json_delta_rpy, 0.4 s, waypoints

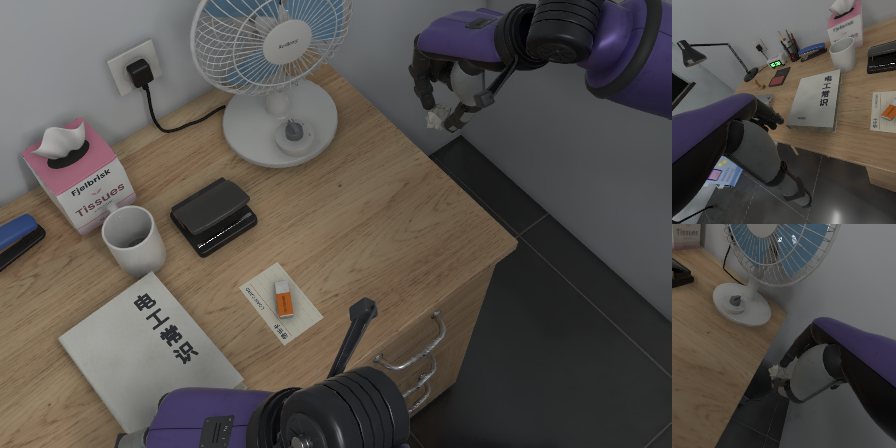R 530 -669 791, 3 -1 -100, 71 -71 3, 15, tips 26 57 217, 27 116 219, 11 79 109, -18 75 98, -39 73 89. L 763 -35 839, 0 0 -100, -100 0 0, 168, tips 26 18 216, 37 -182 218, 7 -183 219, -22 -184 213, -49 -181 180. Camera 582 165 1744, 9 -52 -85, -99 -13 -3

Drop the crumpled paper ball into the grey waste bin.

{"right": {"position": {"x": -22.1, "y": -67.1, "z": -67.7}, "rotation": {"roll": -0.7, "pitch": -1.1, "yaw": -2.3}, "grip": 0.00, "thumb": {"thumb_x": 0.6, "thumb_y": 7.3, "thumb_z": -1.8}, "index": {"index_x": 1.1, "index_y": -8.3, "index_z": -1.8}, "middle": {"middle_x": 0.0, "middle_y": -0.3, "middle_z": 0.1}, "ring": {"ring_x": 0.4, "ring_y": 0.1, "ring_z": -0.5}, "little": {"little_x": 1.1, "little_y": -0.1, "little_z": 0.2}}, "left": {"position": {"x": -0.1, "y": 0.0, "z": -0.2}, "rotation": {"roll": 0.0, "pitch": -0.1, "yaw": 0.0}}}
